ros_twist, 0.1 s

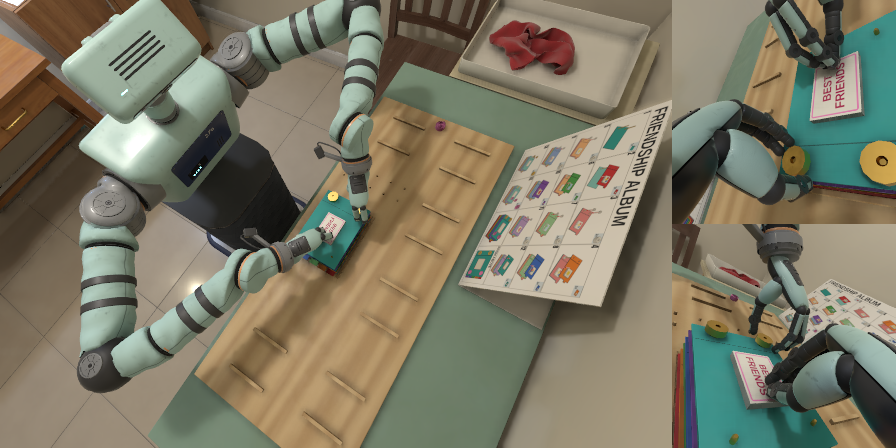R 510 -24 866, 0 48 -88, 62 69 38, 0, tips 12 35 103, 19 42 105, 3 41 104. L 548 79 859, -1 1 -100, -65 76 1, 33, tips 13 -17 104, 18 -62 106, 4 -62 105. Base. Camera 739 -164 1551, -29 24 -93, 84 53 -13

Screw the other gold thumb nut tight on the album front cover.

right_twist: {linear: {x: 0.000, y: 0.000, z: 0.000}, angular: {x: 0.00, y: 0.00, z: 0.00}}
right_gripper: {position: 0.000}
right_thumb: {thumb_x: 0.000, thumb_y: 0.000, thumb_z: 0.000}
right_index: {index_x: 0.000, index_y: 0.000, index_z: 0.000}
right_middle: {middle_x: 0.000, middle_y: 0.000, middle_z: 0.000}
left_twist: {linear: {x: 0.005, y: 0.000, z: -0.009}, angular: {x: 0.01, y: 0.01, z: 1.90}}
left_gripper: {position: 0.033}
left_thumb: {thumb_x: 0.000, thumb_y: 0.000, thumb_z: 0.000}
left_index: {index_x: -0.010, index_y: 0.011, index_z: -0.010}
left_middle: {middle_x: 0.000, middle_y: 0.000, middle_z: 0.000}
cmd_vel: {linear: {x: 0.000, y: 0.000}, angular: {z: 0.00}}
